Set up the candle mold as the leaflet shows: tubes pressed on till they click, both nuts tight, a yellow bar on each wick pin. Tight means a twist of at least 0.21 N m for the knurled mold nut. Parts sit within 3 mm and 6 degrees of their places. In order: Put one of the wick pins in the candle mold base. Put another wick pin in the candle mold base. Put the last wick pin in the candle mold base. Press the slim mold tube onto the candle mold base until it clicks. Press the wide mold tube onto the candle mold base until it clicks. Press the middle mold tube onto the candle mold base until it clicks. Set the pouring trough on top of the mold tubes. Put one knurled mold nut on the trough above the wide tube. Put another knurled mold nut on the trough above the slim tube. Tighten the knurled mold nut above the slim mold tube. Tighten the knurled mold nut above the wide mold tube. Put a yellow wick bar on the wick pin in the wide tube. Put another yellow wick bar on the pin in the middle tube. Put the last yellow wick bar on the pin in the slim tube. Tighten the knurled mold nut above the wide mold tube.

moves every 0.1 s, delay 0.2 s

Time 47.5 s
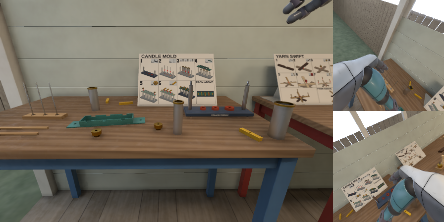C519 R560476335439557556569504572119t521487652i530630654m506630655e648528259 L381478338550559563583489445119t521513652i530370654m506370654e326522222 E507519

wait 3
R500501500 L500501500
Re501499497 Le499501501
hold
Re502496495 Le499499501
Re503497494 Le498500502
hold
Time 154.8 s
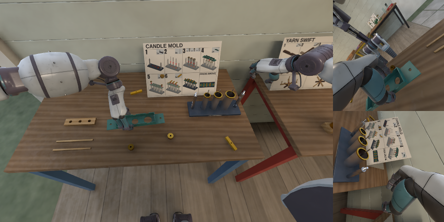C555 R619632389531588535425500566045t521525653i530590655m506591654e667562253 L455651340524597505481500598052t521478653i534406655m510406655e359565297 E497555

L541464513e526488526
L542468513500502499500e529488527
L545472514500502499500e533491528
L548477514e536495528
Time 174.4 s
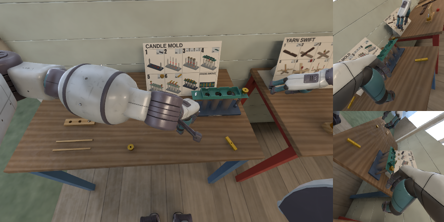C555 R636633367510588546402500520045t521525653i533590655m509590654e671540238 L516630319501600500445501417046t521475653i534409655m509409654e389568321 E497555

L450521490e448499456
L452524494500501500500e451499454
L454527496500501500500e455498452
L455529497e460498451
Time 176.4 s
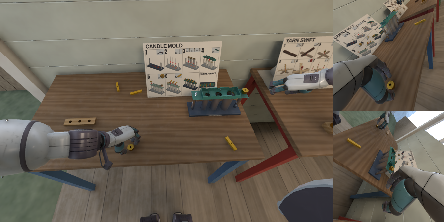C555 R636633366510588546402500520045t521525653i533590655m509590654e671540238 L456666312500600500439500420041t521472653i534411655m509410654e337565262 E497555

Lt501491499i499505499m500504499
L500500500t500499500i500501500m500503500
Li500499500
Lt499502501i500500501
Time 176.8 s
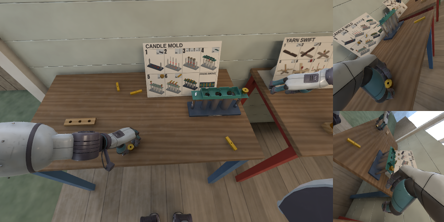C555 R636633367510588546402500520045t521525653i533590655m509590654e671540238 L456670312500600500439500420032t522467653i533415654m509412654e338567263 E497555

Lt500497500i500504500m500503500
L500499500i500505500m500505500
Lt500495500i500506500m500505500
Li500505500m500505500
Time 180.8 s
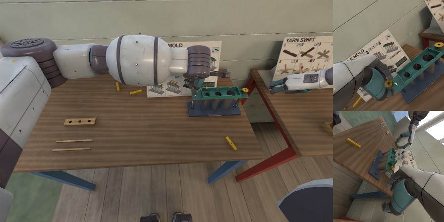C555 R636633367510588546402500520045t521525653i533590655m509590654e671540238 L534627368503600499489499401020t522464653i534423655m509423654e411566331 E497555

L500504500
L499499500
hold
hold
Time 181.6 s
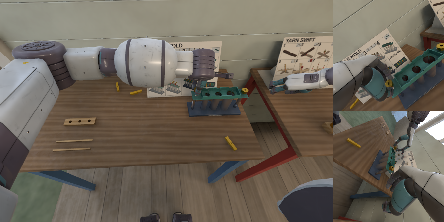C555 R636633367510588546402500520045t521525653i533590655m509590654e671540238 L536631370503600499491500400020t522464653i534423655m509423654e415569332 E497555

L500511500i498508497
L500508500
hold
hold
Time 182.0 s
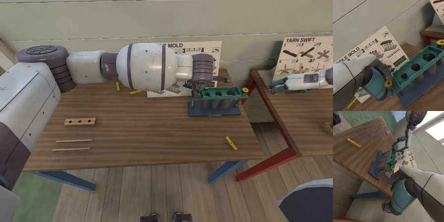C555 R636633367510588546402500520045t521525653i533590655m509590654e671540238 L536635370503600499491500400020t522464653i534423655m509423654e416571331 E497555

hold
Lt502491498i499506499m500503499
Lt501497500i500502500m500501500
Lt500501500i500499500m500499500
hold
Lt500501500i500499500m500499500
Li500499500m500499500
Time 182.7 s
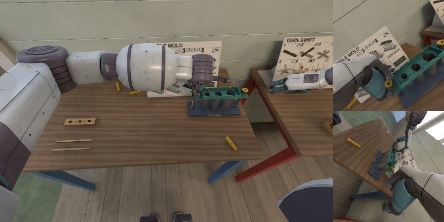C555 R636633367510588546402500520045t521525653i533590655m509590654e671540238 L536636370503600499491500400023t522466653i534422655m509423654e416571331 E497555

Lt500503500i500497500m500497500
Lt500506500i500492500m500492500
Lt500505500i500494500
Lt500501500
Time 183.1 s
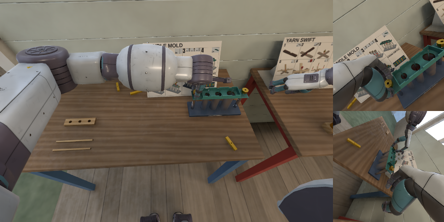C555 R636633367510588546402500520045t521525653i533590655m509590654e671540238 L536636370503600499491500400027t521468653i534420655m509420654e416572331 E497555

hold
hold
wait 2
R495499501498497500500t500504500i500497500m500497500 L501488500500500502500t500495500i500505500m500503501e503489503
R488497502495493500500t500506500i500495500m500495500 L501478500500500503500t500493500i500506500m500505500e506482506
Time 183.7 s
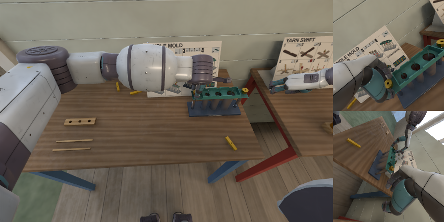C555 R636633367510588546402500520045t521525653i533590655m509590654e671540238 L536636370503600499491500400035t522470653i534415655m509414654e416572331 E497555

R481495504493490501500 L502482501i500507500m500505500
R477497505491488500500t500504500i500495500m500495500 L500496500500500501500t500495500i500507500m500506500
R475495507490487499500t500504500i500495500m500496500 Lt500495500i500507500m500505500
R473493507490486499500i500495500m500496500 Lt500495500i500507500m500505500
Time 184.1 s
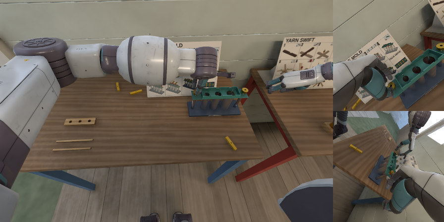C555 R629632368504592540400501509034t521531653i533586655m509585654e671546242 L536630370500600499491500400023t522464653i534421655m509419655e417567333 E497555

R472493506490486499500t500504500i500495500m500495500 Lt500495500i499507500m500506500
R472494505489486498500t500504500i500495500e486528536 Lt500495500i499507500m500505500
R472494506489486497500t500504500i500495500m500495500 L500500500t500495500i500507500m500506500
R472493507489486497500t500504500i500495500m500495500 Lt499495500i500505499m500506500
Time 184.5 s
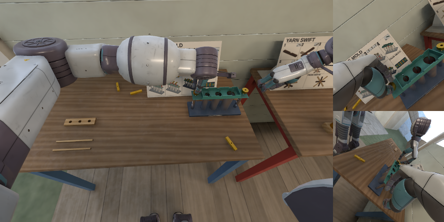C555 R617629369498596527401502488024t522535653i533579655m509580654e667561253 L536630370500600500490500400009t522458654i534430655m509426655e417567333 E497555

R471495506489486497500t500504500i500495500m500495500 Lt499495500m500506500
R471495506490486497500t500504500i500495500m500495500 Lt500494500m500505500
R472497506490487497500t500504500i500495500m500495500 Lt500497499i500501500m500502499
R475500505491488497500t500505500i500495500m500495500 Lt501493498i499503499m499503498
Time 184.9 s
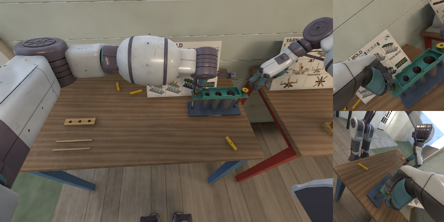C555 R605627371498599511406502467013t522540653i533573655m509574654e659571270 L536630370500600500490500400000t521452654i533436654m509433655e417567333 E497555

R483508503494492498500t500505500i500494500m500495500 Lt501493497m499503498
R491515502497496499500t500505500i500495500m500495500 Lt501488496i499505498m499505498
R498512501t500505500 Li499505498
Rt499505500
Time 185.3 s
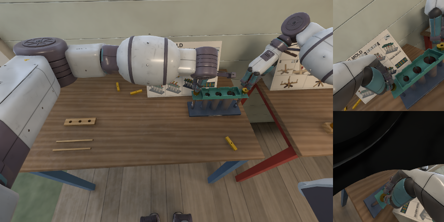C555 R597628372500600501412501453001t522546653i534566655m509567655e651577283 L536630370500600500490500400000t521448653i533436655m509435654e418567333 E497555

R500500499t500503499i500498499m500498499 Lm500504498
Rt501511496i499494497m500494497
Rt502519492i498490496m499490495
Rt503527488i496487494m498487493
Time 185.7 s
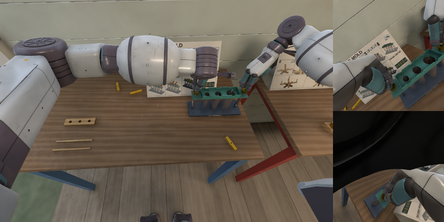C555 R596631373500600500412500452000t522550653i534564655m509564654e649578285 L536630370500600500490500400000t521448653i534437654m509436654e417567333 E497555

R500501500499489500500i496488495 L500500500500488500500
R500501500499469500500 L500501500500467500500
R500501502500458500500e478500531 L501502500500456500500e545517504
R500501502500461499500m502491495 L501501501500459501500e544505506
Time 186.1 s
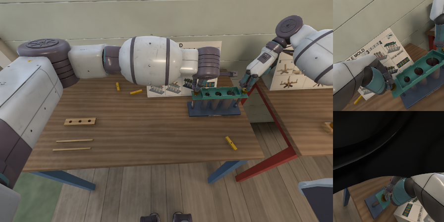C555 R596631372500600500419500442000t520554652i533563654m506560652e649578286 L536630370500600500504500400000t521448653i534437654m509436654e419568333 E497555

R500499501500465499500e489483523 L501499500500464502500e540486508
R498500500499466499500e494468522 L501499499500465502500e538475509
R500497500500466499500i497487494e497458521 L501498499501464501500e538470508
R500500499500466499500e496461517 L501499500500463501500e536472506
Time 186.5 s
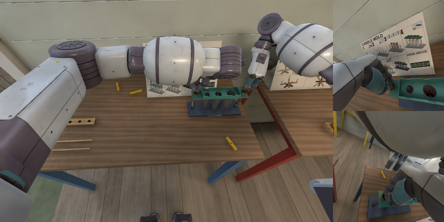C555 R596631372499600500463500407000t522554652i533563654m510561653e642576296 L536630369501600499559498419000t521448653i534437654m509436654e435570335 E497555

R500504500500474499500e496471513 L500503500500471501500e529476504
R500509501500487499500e497482508 L501508501500486501500e518479503
R500511500499508499500e500485504 L500511500499508501500e502480503
R500509500500531500500t502522490i498485495m497491495e507489495 L500509500499531501500e482478503
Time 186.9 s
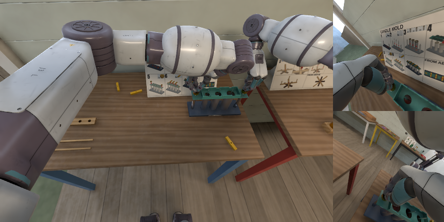C555 R596632373500600500505500400000t522554652i532564654m510561653e640561304 L536631370501600500589499454000t521448653i534437654m509436654e449559338 E497555

R500509500500546500500t502520492i498490496m498493496e515499485 L500509501499545501500e468478503
R501509501500551501500t502521491i497491496m498492496e520505476 L500509501499550500500e458487501
R502509501500550502500t503522491e523509470 L500509500499550500500
R501509501500548502500t503523490i497490495m499492495 L500509500499549500500
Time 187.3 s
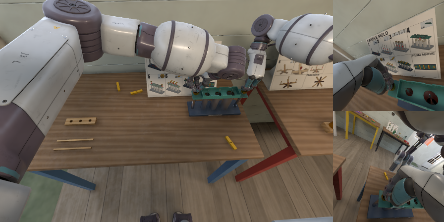C555 R597633374502600500459501409000t522553652i533560654m508560652e643556304 L537632371500600500558500419000t521447652i534437654m509436654e444548340 E497555

R500509502500548501500t504524490 L500509501499548500500
R500509502500549501500t504525489i498489495m500492495 L499509501499549500500e456491493
R500508501501550502500 L499509500499550500500e460488492
R501508501501549502500 L499509500499548500500e467487492
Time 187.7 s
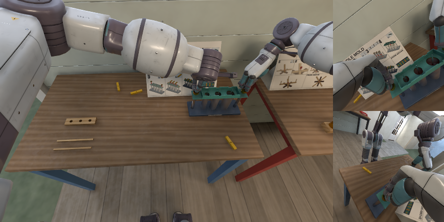C555 R597633374502600500413502450000t521553652i533562654m507559652e653557291 L537632372500600500499500400000t521447652i533437654m509436654e425543339 E497555

R501508501501545502500 L499509500499545500500e478484494
R500508500501536502500 L499509501499537500500e490483496
R500508501501528502500 L499509501499528500500e498483498
R500508501500525502500 L499509501499525500500e505482499
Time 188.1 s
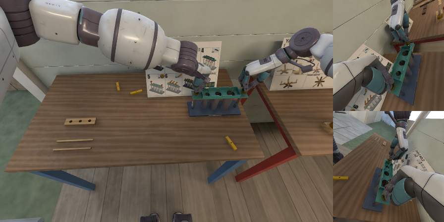C555 R597632373502600499403502525000t521553652i534561653m508559652e662553273 L537631371500600501429500429000t521447652i533437654m509436654e413534335 E497555

R500508501500525501500 L499509501499524500500e508483500
R499508501501523501500 L499509501499522500500
R499508501501521501500 L499509501500521501500
R499509501500521501500 L500509501500521501500e490535501
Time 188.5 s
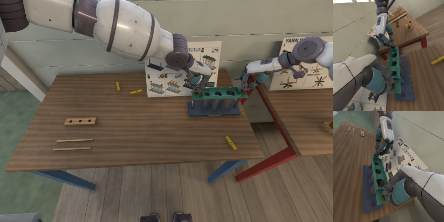C555 R597633373501600499419501558000t521553652i534561653m508559652e666551264 L536631371501600501409501459000t521447652i533437654m509436654e413525334 E497555

R499509501500521500500 L500509501499521500500e485554500
R499509501500521500500 L499509502499521500500e488559498
R499509501500523500500 L500509502500523500500e495561497
R499509501500526501500 L500509502500526501500e503561496
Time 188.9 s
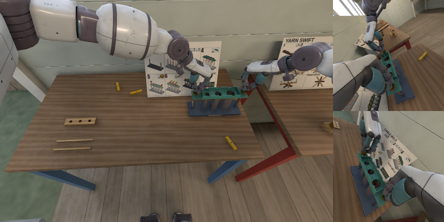C555 R597632373501600500440501580000t521554652i534561653m508559652e667549259 L537631371501600501401501488000t521447652i533437654m509436654e410536334 E497555

R499509501500528501500 L500509502500528501500e511558497
R499509502500530500500e499511502 L499509502499530500500e520547498
R499509502500534500500e497516506 L499509502499533501500e529529502
R499509502500537500500e495516512 L500509502500537501500e536514506
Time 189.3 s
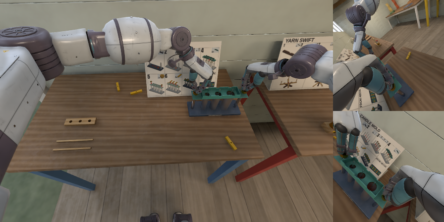C555 R596632373500600500474500597000t521554652i534561653m508560652e668549257 L536631371501600501404501527000t521447652i533437654m509436654e411560333 E497555

R499509502500541500500 L500509502500541501500e544506508
R499509503500547499500 L500509502500546501500e552501509
R499509503500550499500 L500509502500550502500e557494509
R500509503499551499500 L500509502500551502500e558487508
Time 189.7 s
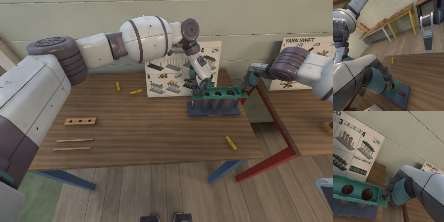C555 R596632373499600500522501598000t521554652i534561653m508560652e666555262 L536631371502600501427501569000t521447652i533437654m509436654e425567335 E497555

R500508503499538499500 L501509502500538502500e544489504
R500508503499518499500 L501509502500517502500
hold
L500509502500501501500
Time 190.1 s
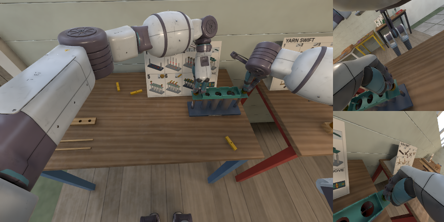C555 R596632373499600500579500561000t521554652i534561653m508560652e659562277 L536631370501600500488500599000t521447652i534437654m509436654e445562338 E497555

hold
hold
R501504503 L500504502
R501497503 L500498502
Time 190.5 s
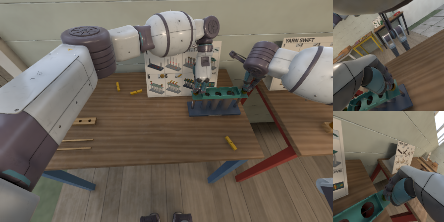C555 R596632373500600500580500560000t521554652i534561653m508560652e658563279 L536631370500600500489500599000t521447652i533437654m509436654e448562338 E497555

R501494502500487500500 L500495502500487500500
R501496501500467500500 L500496501500467499500e464502498
R500499498500455500500 L498499498500454499500e449505495
R499500497500451501500 L498501497500450499500
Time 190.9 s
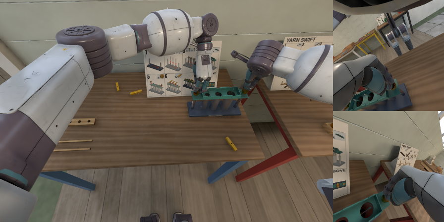C555 R596631372500600499571500571000t522555651i534562654m508560652e658562275 L536630370500600500475500597000t521447652i534437654m509436654e444561336 E497555

R499500499501454502500 L499501499500453498500e447504490
R501502500501459502500 L500503501499459498500
R502503501500462502500 L500503501499463498500e461495491
R502503501500466502500 L500504500500465498500
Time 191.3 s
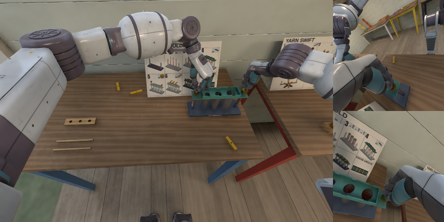C555 R596630373502600499509501600000t522555651i534562654m508560652e666554261 L536629371499600501419499558000t521447652i534437654m509436654e424562336 E497555

R501501501500469502500 L500501499501468498500
R500501500500470502500 L500501498500470498500e478480496
R500501501500471502500 L499502499500471498500e484469499
R501501501500472502500 L499502500500472499500
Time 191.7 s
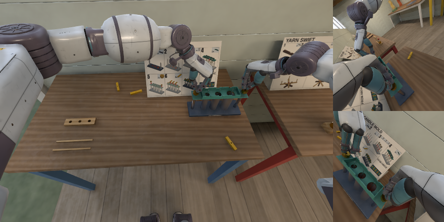C555 R596631372502600500465501594000t522555651i534562654m508560652e668551255 L536629371499600500402499517000t521447652i534437654m509436654e410558332 E497555

R501501501499472501500 L500502499500472499500e493480498
R500501501499472501500 L501502499500472499500e492503496
R499500501499470501500 L500502499501470500500e492527495
R499502500499468501500 L499503499501468500500
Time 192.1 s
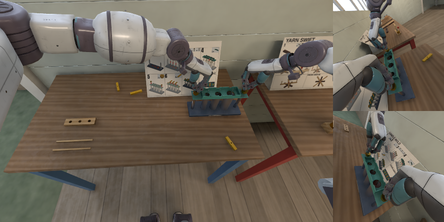C555 R596631372501600500430501571000t522555651i534562654m508560652e667552258 L536629370500600500403500475000t521447652i534437654m509436654e405546332 E497555

R499501501499466501500e490509527 L500501501501466500500
R500500502499463500500 L501499501501463500500
R500501501499459500500 L502502499501459500500
R500501501498455500500 L502501500501455501500
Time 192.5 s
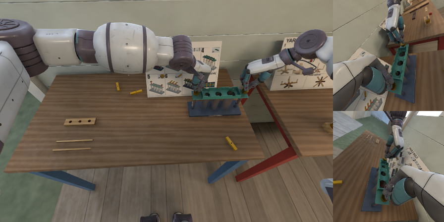C555 R597631372500600501403500524000t522555651i534562654m508560652e664555266 L536629370500600499430499429000t521447652i534437654m509436654e404555331 E497555

R500500501498453499500 L501501501501452501500e539517508
R499501501498451499500 L501501500501451501500
R499500501499450499500e472505543 L500501500501450502500e551516507
R499501500499450499500 L500502499500450502500e554513507
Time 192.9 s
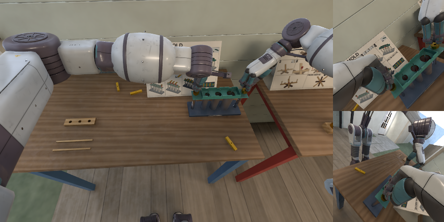C555 R597631372500600501406500467000t522555651i534562654m508560652e656561282 L536630370501600498481499402000t521447652i534437654m509436654e414563333 E497555

R499499501499450498500 L502501499500450502500e556490510
R499501500499450498500 L502502498500450503500e556467512
R499500500499451498500 L501499500500451503500e552468508
R499505500499466498500e487494516 L500503500500465503500
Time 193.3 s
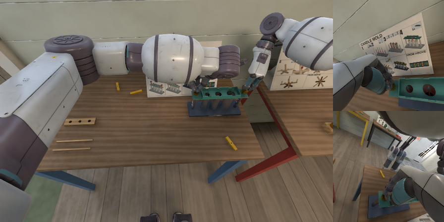C555 R597631372499600501453501412000t522555651i534562654m508560652e646562297 L536630370503600498552497415000t521447652i534437654m509436654e434567336 E497555

R498512500499486498500e493492510 L500511499500485502500
R498511500499511498500e500487503 L499511499500511501500e496496501
R499508500499534499500e508491493 L500509500500535501500e477482503
R499508501500547500500e516500483 L500509500499547501500e465478503
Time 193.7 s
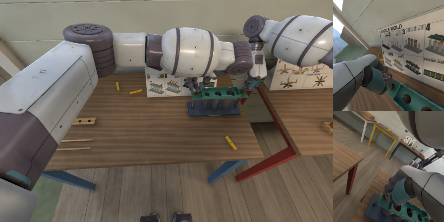C555 R596633373500600500499500400000t522555651i534562654m508560652e640560305 L536632371501600500586499449000t521447652i534437654m509436654e449561338 E497555

R500508501500550501500e521504474 L500509500499550501500e458480501
R500508502500549502500e524508468 L499509500499549500500e456483498
R500508502500547502500e525506464 L499509501499547500500e455486496
R501508502501547501500e526501461 L499509501499547500500e456488494
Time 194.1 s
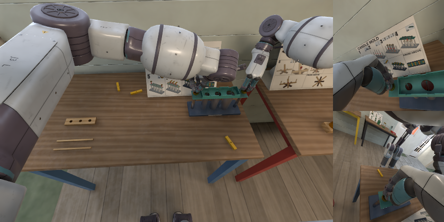C555 R597633373502600500437501422000t522555651i534561653m508560652e646557300 L537632371500600501535501406000t521447652i534437654m509436654e436551340 E497555

R501508502501549501500e527496456 L499509501499549500500e457489492
R501508502501549502500e526494455 L499509501499549500500e462489491
R501508502501546502500e522492457 L499509501499546500500e470487492
R501508502501542501500 L499509501499542500500e481484494
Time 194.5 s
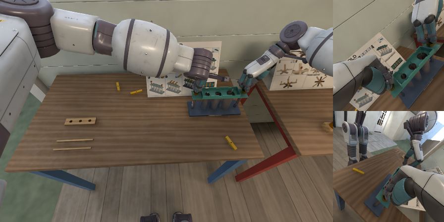C555 R597633373502600499402502482000t522555651i534561653m508560652e656557284 L537631371500600501466501406000t521447652i534437654m509436654e419543337 E497555

R501508502501534501500 L498509501499535500500
R501508501502528501500 L499509501499528500500
R501508501501525501500 L499509502499525501500
R501508502501524501500 L499509501499524501500
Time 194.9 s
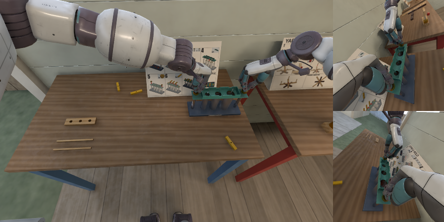C555 R596633373501600499406502533000t521555651i534561653m508560652e664553270 L537631371500600501423501436000t521447652i534437654m509436654e410535335 E497555

R501508502501523500500 L499509502499523501500
R501508501501523500500 L499509502499522501500e497519501
R501508502500522500500 L499509502499522501500e490542500
R501508502500522500500 L499508502499522500500e489555498
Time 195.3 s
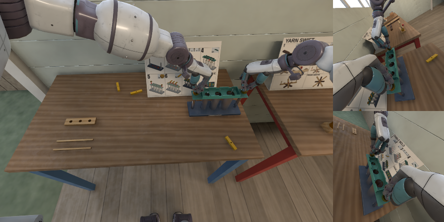C555 R596633373500600500426501567000t522555651i534561653m508560652e666551262 L536631371500600501405501470000t521447652i534437654m509436654e412529335 E497555

R501508502500524500500 L499508502500524500500e495559496
R501508501500526499500 L499508502500526501500e503554497
R501508501500528499500 L500509502500528501500e513539500
R501508501500529500500e499508501 L500509502500529501500e520525503
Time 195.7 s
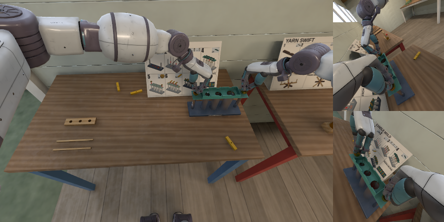C555 R596633373500600500453500588000t522555651i534561653m508560652e668549258 L536631371501600501400501504000t521446652i534437654m509436654e408549333 E497555

R501508502500533500500 L500509502500532501500e527518504
R501508502500536499500 L500509502499536501500e534514506
R501508502500539499500 L500509502500539501500e541509508
R501508502499544499500 L500509502500544502500e549505508
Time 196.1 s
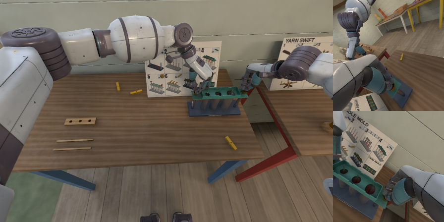C555 R596633373499600500496500600000t522555651i534561653m508560652e668551258 L536631371502600501412501547000t521447652i534437654m509436654e415561334 E497555

R501508502499549499500 L500509502500549502500e556501508
R501508502499551499500 L501509502500550502500e558497506
R501508502499543499500 L501509502500542502500e549495503
R501508502499524498500 L501509502500524502500
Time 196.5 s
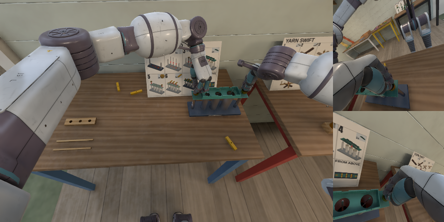C555 R596633373499600500559500581000t522555651i534561653m508560652e663557269 L536631370502600500460501592000t521447652i533437654m509436654e435562337 E497555

hold
Lt501493497
Lt501492497
R502505501 L500506502t501491497
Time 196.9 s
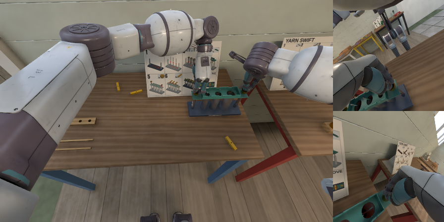C555 R596633373500600501580499560000t522555651i534561653m508560652e658561279 L536632370501600500489501599000t521447652i534437654m509436654e448560339 E497555

R502499501 L500500502
R502495501499492500500 L500495502500492500500
R501495501499471501500 L500495501501471499500e468501498
R500497499500455501500t503522490 L499498499501454499500e449503495
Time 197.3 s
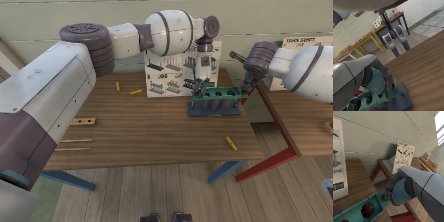C555 R596632372500600500579500561000t522555651i534562654m508560652e658561278 L536631369500600500487500599000t521447652i534437654m509436653e447560337 E497555

R499499497501450501500 L498500497500450499500
R499501498501451501500 L499501498499452498500e446503491
R501501500500458501500 L500502500499457498500
R502502501500464502500 L500503501500463498500
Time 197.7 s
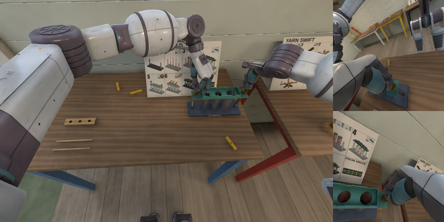C555 R596631373501600499527501596000t522556651i535562654m508560652e665555265 L536630371499600501431499572000t521447652i534437654m509436653e430561337 E497555

R501503501500466503500 L500504500500466498500e466491493
R502502501500468502500 L500501499500468498500e472484495
R501500500500470502500 L500500499500470498500e479478496
R500500500500471502500 L500502499500471499500e486468498
